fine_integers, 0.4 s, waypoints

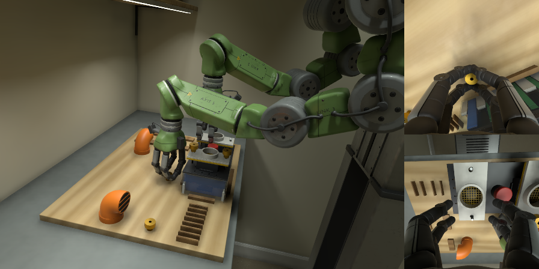R 382 -62 148, -2 -1 -100, 0 100 -1, 73, tips 18 -42 147, 18 47 147, -18 42 146, -18 -42 147. L 471 54 39, 0 0 -100, -50 -87 0, 0, tips 19 3 146, 18 -4 146, -18 -3 145, -18 4 145. Base. Camera 277 735 473, 14 -91 -39, -98 -19 10
38191,-6235,14770,13,-31263,126,7291,1844,-4187,14661,1842,4704,14689,-1842,4167,14634,-1842,-4190,14674,47122,5396,3858,30343,-8096,-37,0,1910,288,14592,1842,-379,14591,-1842,-312,14543,-1842,368,14545,0,0,0

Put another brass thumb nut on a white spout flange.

39210,-8518,16895,-2,-31258,164,6910,1844,-4277,14661,1842,4271,14619,-1842,4203,14636,-1842,-4248,14674,47091,5419,3882,30341,-8094,-30,0,1889,-762,14062,1842,1391,13698,-1842,1173,13749,-1842,-1201,13744,46,1,-1
